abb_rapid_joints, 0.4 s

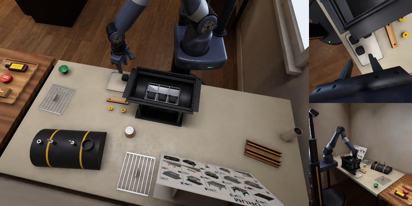R joints 69 41 97 0 43 -140, 208 -393 881, 0 0 -100, 94 -34 0, 49. Torso joints 521. Base. Camera 818 -218 1630, -47 0 -88, -3 100 1
MoveAbsJ [69.4,40.7,96.6,0.0,42.9,-139.7], vmax, fine, tool0;
g_MoveTo 49.4;
Set_torso [520.9];
Set_base [0.0,0.0,0.0];

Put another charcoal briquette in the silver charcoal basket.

MoveAbsJ [69.8,44.4,96.7,-0.4,38.7,-148.6], vmax, fine, tool0;
Set_base [0.1,0.1,0.0];
